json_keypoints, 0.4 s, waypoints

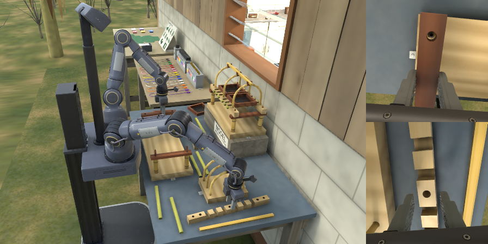R 536 -513 57, -1 11 -99, 9 -99 -11, 37. L 350 189 196, 0 0 -100, 0 -100 0, 29. Base. Camera 53 -1481 1093, 22 84 -50, 97 -24 1
{"right": {"points": [537.0, -525.3, 176.6, 533.1, -484.7, 60.2, 538.2, -540.7, 54.2]}, "left": {"points": [349.8, 188.2, 316.1, 350.4, 164.2, 196.0, 350.1, 213.2, 196.2]}, "base": [0.0, 0.0, 0.000]}

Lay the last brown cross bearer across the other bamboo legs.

{"right": {"points": [537.0, -525.3, 176.5, 533.1, -484.7, 60.1, 538.1, -540.7, 54.2]}, "left": {"points": [349.8, 188.7, 304.8, 350.1, 179.0, 184.7, 350.0, 199.0, 184.8]}, "base": [0.0, -0.2, 0.000]}
